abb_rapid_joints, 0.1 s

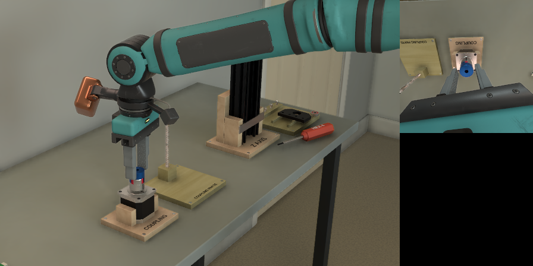R joints -37 1 107 0 72 1, 539 357 881, 0 0 -100, -59 81 0, 40. Camera -540 871 1476, 78 -48 -40, -51 -86 2
MoveAbsJ [-36.7,1.3,106.7,0.1,71.8,0.7], vmax, fine, tool0;
g_MoveTo 39.7;

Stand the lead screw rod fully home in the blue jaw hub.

MoveAbsJ [-35.3,0.8,103.5,0.1,75.6,-0.7], vmax, fine, tool0;
